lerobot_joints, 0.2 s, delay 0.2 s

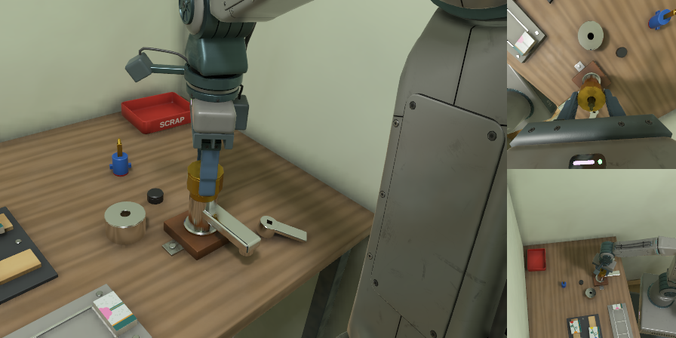R joints -3 1 -3 117 0 62 -73, 431 -2 109, 0 1 -100, 95 -31 0, 48. Torso joints 393. Camera -28 205 452, 72 -44 -54, -45 -88 12
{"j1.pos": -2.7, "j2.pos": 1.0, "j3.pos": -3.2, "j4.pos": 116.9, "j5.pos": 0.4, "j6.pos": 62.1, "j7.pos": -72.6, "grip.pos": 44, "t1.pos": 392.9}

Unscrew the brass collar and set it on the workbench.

{"j1.pos": -2.2, "j2.pos": 0.9, "j3.pos": -2.4, "j4.pos": 117.0, "j5.pos": 0.0, "j6.pos": 61.6, "j7.pos": -123.9, "grip.pos": 34, "t1.pos": 392.8}
